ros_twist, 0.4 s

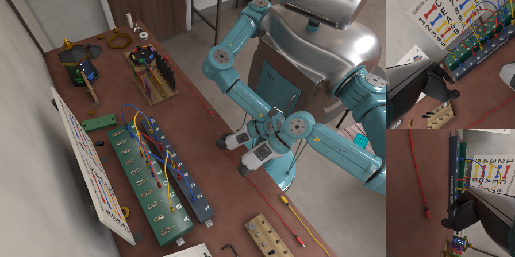R 409 23 65, 15 -71 -69, 98 19 1, 10, tips 16 29 124, 15 65 126, 6 44 75. L 449 209 177, 3 -5 -100, -100 0 -3, 10, tips 15 -29 125, 15 -64 125, 6 -43 75. Base. Camera 753 401 890, -28 -48 -83, -85 52 -2

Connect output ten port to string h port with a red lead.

right_twist: {linear: {x: -0.025, y: 0.010, z: -0.056}, angular: {x: -0.12, y: -0.04, z: 0.01}}
right_gripper: {position: 0.010}
right_thumb: {thumb_x: 0.000, thumb_y: 0.000, thumb_z: 0.000}
right_index: {index_x: 0.000, index_y: 0.000, index_z: 0.000}
right_middle: {middle_x: 0.000, middle_y: 0.000, middle_z: 0.000}
left_twist: {linear: {x: -0.033, y: 0.125, z: 0.015}, angular: {x: 0.10, y: 0.08, z: 0.00}}
left_gripper: {position: 0.010}
left_thumb: {thumb_x: 0.000, thumb_y: 0.000, thumb_z: 0.000}
left_index: {index_x: 0.000, index_y: 0.000, index_z: 0.000}
left_middle: {middle_x: 0.000, middle_y: 0.000, middle_z: 0.000}
cmd_vel: {linear: {x: 0.000, y: 0.000}, angular: {z: 0.000}}
